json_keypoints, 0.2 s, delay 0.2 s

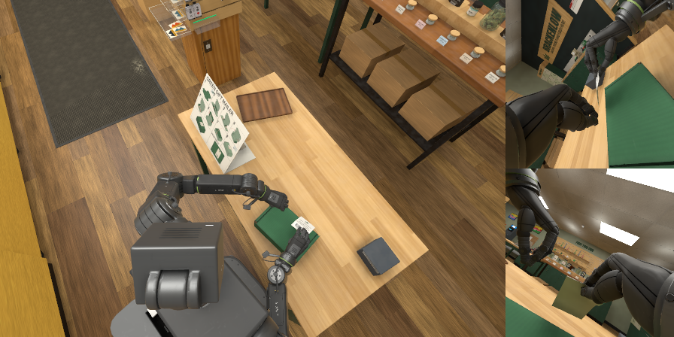R 432 -47 180, 79 26 -55, 57 0 82, 0, tips 13 34 104, 17 41 105, 4 44 105, -10 42 102, -23 40 91. L 446 72 170, 25 -19 -95, -36 89 -27, 0, tips 13 -38 105, 18 -46 106, 3 -42 105, -11 -42 102, -23 -44 92. Base. Camera 119 -78 1219, 31 31 -90, 72 -69 1
{"right": {"points": [337.2, -77.5, 246.7, 426.5, -46.7, 172.0, 437.9, -46.7, 188.4], "thumb": [12.9, 33.9, 104.2], "index": [17.3, 41.5, 105.2], "middle": [3.6, 43.5, 104.7], "ring": [-9.7, 42.5, 101.6], "little": [-23.1, 40.0, 91.3]}, "left": {"points": [416.0, 94.7, 283.9, 442.6, 81.0, 167.3, 449.8, 63.1, 172.7], "thumb": [13.2, -37.9, 104.6], "index": [18.1, -46.1, 105.8], "middle": [3.1, -41.7, 105.1], "ring": [-11.0, -42.0, 101.9], "little": [-23.2, -43.9, 91.7]}, "base": [0.0, 0.0, 0.000]}

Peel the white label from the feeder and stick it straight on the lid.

{"right": {"points": [324.1, -53.3, 247.1, 412.2, -19.5, 172.3, 423.7, -19.2, 188.7], "thumb": [16.8, 48.9, 98.3], "index": [16.6, 36.4, 103.1], "middle": [3.7, 39.8, 102.3], "ring": [-10.4, 41.6, 100.7], "little": [-23.1, 39.8, 91.3]}, "left": {"points": [416.0, 95.0, 283.9, 442.5, 81.6, 167.2, 449.8, 63.2, 172.8], "thumb": [13.2, -41.5, 103.4], "index": [17.7, -43.8, 105.1], "middle": [3.2, -40.9, 104.7], "little": [-23.2, -43.8, 91.7]}, "base": [0.1, -0.2, 0.000]}
